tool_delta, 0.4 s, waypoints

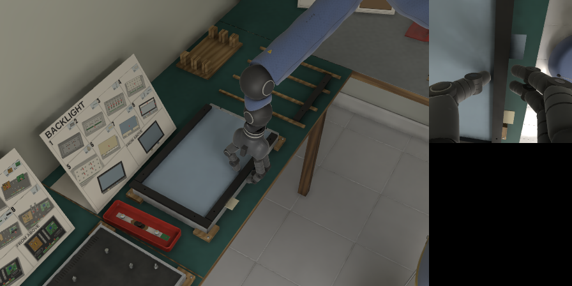R 95 1235 1026, -9 99 6, 83 11 -54, 32, tips 0 -28 176, 15 27 178, -15 27 178. Base. Camera 1304, 0 74 68, 100 0 0

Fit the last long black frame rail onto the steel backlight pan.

R501474491488500499501t500500500i500500500m500500500
